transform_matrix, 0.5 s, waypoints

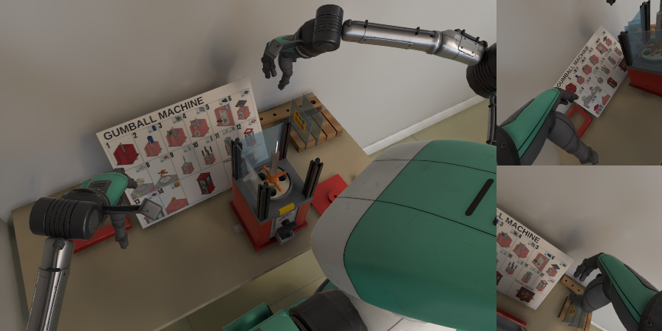R 575 -129 344, 2 6 -100, 100 -1 2, 31, tips 15 24 124, 24 69 125, 6 70 126, -10 40 66, -22 39 59. L 431 300 316, 0 0 -100, -91 42 0, 96, tips 15 16 121, 21 -108 123, 4 -110 123, -13 -111 119, -28 -108 100. Base. Camera 58 255 925, 48 -29 -83, -50 -86 1
right matrix: 0.012 1.000 0.016 0.575 0.998 -0.012 0.057 -0.129 0.057 0.016 -0.998 0.344; gripper: 0.031; thumb: 0.015 0.024 0.124; index: 0.024 0.069 0.125; middle: 0.006 0.070 0.126; ring: -0.010 0.040 0.066; little: -0.022 0.039 0.059
left matrix: -0.424 -0.905 0.005 0.431 -0.905 0.424 0.005 0.300 -0.006 -0.002 -1.000 0.316; gripper: 0.096; thumb: 0.015 0.016 0.121; index: 0.021 -0.108 0.123; middle: 0.004 -0.110 0.123; ring: -0.013 -0.111 0.119; little: -0.028 -0.108 0.100
base: 0.000 0.000 0.000

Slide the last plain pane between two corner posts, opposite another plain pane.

right matrix: 0.741 0.671 0.016 0.613 0.671 -0.741 0.025 -0.215 0.028 -0.008 -1.000 0.325; gripper: 0.030; middle: 0.006 0.070 0.125
left thumb: 0.016 0.016 0.121; index: 0.022 -0.112 0.121; little: -0.028 -0.109 0.099
